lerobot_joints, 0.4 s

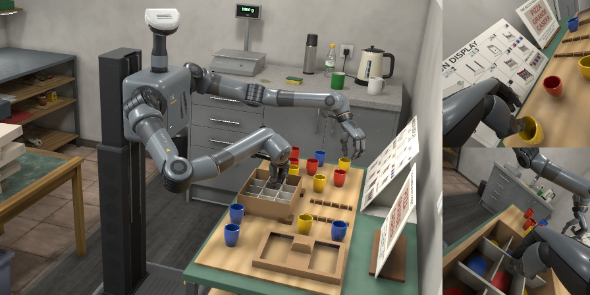R joints 42 42 -39 105 87 -72 -37, 528 -31 62, -3 9 -100, 1 100 9, 0, tips 17 40 123, 24 52 125, 6 53 124, -14 43 57. L joints 61 41 -36 54 75 -62 -18, 769 267 103, 0 -7 -100, -86 51 -3, 24, tips 17 -27 123, 25 -67 125, 6 -67 125, -13 -40 67. Torso joints 635. Base. Camera 825 -1721 878, -27 89 -37, 95 31 5
{"right_j1.pos": 41.9, "right_j2.pos": 42.0, "right_j3.pos": -39.3, "right_j4.pos": 104.6, "right_j5.pos": 86.7, "right_j6.pos": -71.9, "right_j7.pos": -36.5, "right_grip.pos": 0, "right_thumb_x.pos": 16.7, "right_thumb_y.pos": 39.6, "right_thumb_z.pos": 122.9, "right_index_x.pos": 23.9, "right_index_y.pos": 52.4, "right_index_z.pos": 125.2, "right_middle_x.pos": 5.6, "right_middle_y.pos": 52.6, "right_middle_z.pos": 124.0, "right_ring_x.pos": -13.6, "right_ring_y.pos": 42.9, "right_ring_z.pos": 56.7, "left_j1.pos": 60.8, "left_j2.pos": 41.1, "left_j3.pos": -35.8, "left_j4.pos": 53.7, "left_j5.pos": 75.0, "left_j6.pos": -62.2, "left_j7.pos": -17.8, "left_grip.pos": 25, "left_thumb_x.pos": 16.7, "left_thumb_y.pos": -26.7, "left_thumb_z.pos": 123.5, "left_index_x.pos": 25.4, "left_index_y.pos": -67.3, "left_index_z.pos": 124.6, "left_middle_x.pos": 5.6, "left_middle_y.pos": -66.9, "left_middle_z.pos": 124.8, "left_ring_x.pos": -13.1, "left_ring_y.pos": -40.1, "left_ring_z.pos": 66.8, "t1.pos": 635.1, "forward.pos": 0.0, "left.pos": 0.0, "turn_left.pos": 0.0}

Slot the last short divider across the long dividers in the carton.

{"right_j1.pos": 42.0, "right_j2.pos": 41.9, "right_j3.pos": -39.3, "right_j4.pos": 104.5, "right_j5.pos": 86.8, "right_j6.pos": -72.0, "right_j7.pos": -36.5, "right_grip.pos": 0, "right_thumb_x.pos": 16.7, "right_thumb_y.pos": 38.5, "right_thumb_z.pos": 122.9, "right_index_x.pos": 23.9, "right_index_y.pos": 53.4, "right_index_z.pos": 125.2, "right_middle_x.pos": 5.6, "right_middle_y.pos": 53.7, "right_middle_z.pos": 124.1, "right_ring_x.pos": -13.5, "right_ring_y.pos": 43.0, "right_ring_z.pos": 56.7, "left_j1.pos": 59.4, "left_j2.pos": 39.8, "left_j3.pos": -35.9, "left_j4.pos": 52.2, "left_j5.pos": 74.7, "left_j6.pos": -60.1, "left_j7.pos": -19.3, "left_grip.pos": 12, "left_thumb_x.pos": 16.8, "left_thumb_y.pos": -32.8, "left_thumb_z.pos": 123.5, "left_index_x.pos": 25.1, "left_index_y.pos": -60.0, "left_index_z.pos": 124.7, "left_middle_x.pos": 5.6, "left_middle_y.pos": -58.6, "left_middle_z.pos": 124.9, "left_ring_x.pos": -13.1, "left_ring_y.pos": -39.8, "left_ring_z.pos": 67.0, "t1.pos": 635.0, "forward.pos": 0.0, "left.pos": 0.0, "turn_left.pos": 0.0}
